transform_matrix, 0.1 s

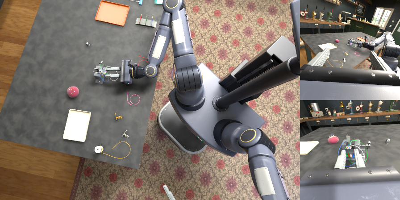R 300 -509 54, 70 -69 -17, -71 -71 0, 22. L 509 22 235, -24 -97 -7, -96 23 13, 110. Camera 374 -132 960, -14 -14 -98, -72 69 1
right matrix: 0.124 -0.705 0.698 0.300 -0.121 -0.709 -0.695 -0.509 0.985 0.001 -0.173 0.054; gripper: 0.022
left matrix: 0.106 -0.965 -0.241 0.509 -0.099 0.231 -0.968 0.022 0.989 0.127 -0.071 0.235; gripper: 0.110

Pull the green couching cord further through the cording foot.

right matrix: 0.124 -0.704 0.699 0.306 -0.121 -0.710 -0.694 -0.514 0.985 0.002 -0.173 0.054
left matrix: 0.107 -0.964 -0.242 0.509 -0.099 0.232 -0.968 0.022 0.989 0.127 -0.071 0.235
